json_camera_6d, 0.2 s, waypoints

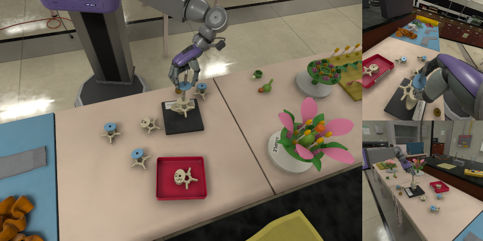R 11 -131 734, 1 81 59, -98 12 -15, 41, tips 15 16 122, 24 72 123, 6 72 123, -8 28 66, -16 31 57. Base. Camera 1551, 6 -51 -86
{"arm": {"position": [0.011, -0.131, 0.734], "rotation": [0.189, 0.575, -0.796, -0.982, 0.121, -0.146], "gripper": 0.041, "thumb": [0.015, 0.016, 0.122], "index": [0.024, 0.072, 0.123], "middle": [0.006, 0.072, 0.123], "ring": [-0.008, 0.028, 0.066], "little": [-0.016, 0.031, 0.057]}, "base": [0.000, 0.000, 0.000]}

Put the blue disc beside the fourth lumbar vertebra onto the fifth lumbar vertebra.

{"arm": {"position": [0.008, -0.107, 0.773], "rotation": [0.189, 0.576, -0.795, -0.982, 0.123, -0.145], "gripper": 0.027, "thumb": [0.015, 0.028, 0.120], "index": [0.023, 0.066, 0.123], "middle": [0.007, 0.065, 0.121], "ring": [-0.008, 0.029, 0.063], "little": [-0.016, 0.031, 0.057]}, "base": [0.000, 0.000, 0.000]}
